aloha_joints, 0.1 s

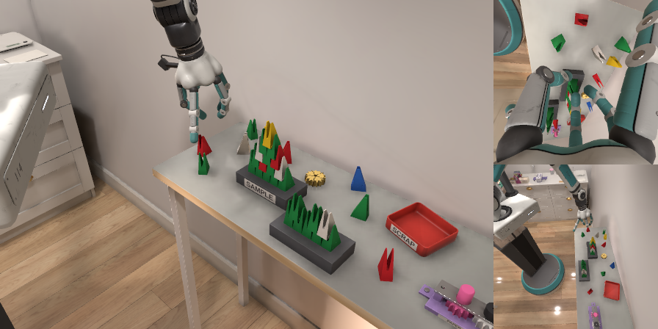R joints -49 41 109 -24 21 79, 447 391 173, 24 5 -97, 96 -15 23, 30, tips 0 -23 147, 113 -37 129, 13 19 147, -14 19 146, -112 -37 129. Torso joints 856. Base. Camera 352 -503 652, 16 80 -58, 98 -20 -2
[-0.856, 0.708, 1.898, -0.416, 0.370, 1.381, 0.19, 0.000, -0.023, 0.147, 0.113, -0.037, 0.129, 0.013, 0.019, 0.147, -0.014, 0.019, 0.146, -0.112, -0.037, 0.129, 0.856, 0.000, 0.000, 0.000]

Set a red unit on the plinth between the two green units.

[-0.937, 0.789, 1.786, -0.466, 0.472, 1.162, 0.19, 0.000, -0.023, 0.147, 0.113, -0.037, 0.129, 0.014, 0.019, 0.147, -0.014, 0.019, 0.146, -0.112, -0.037, 0.130, 0.856, 0.000, 0.000, 0.000]
